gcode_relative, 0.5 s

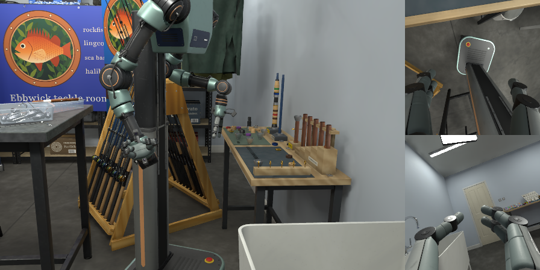R 78 -489 225, 29 -84 45, -85 -44 -28, 31, tips 0 -25 145, 12 23 147, -12 23 147. L 145 191 115, -10 -20 -97, 15 -97 19, 126, tips 0 75 145, 12 -74 147, -12 -74 147. Base. Camera 585 -1426 496, -29 93 -22, 95 30 1

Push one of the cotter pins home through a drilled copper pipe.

T1 G91 G1 X0.0 Y0.0 Z0.0 A0.0 B0.0 C0.0 S31.2
M100 (base) -13.4 -37.1 -14.1
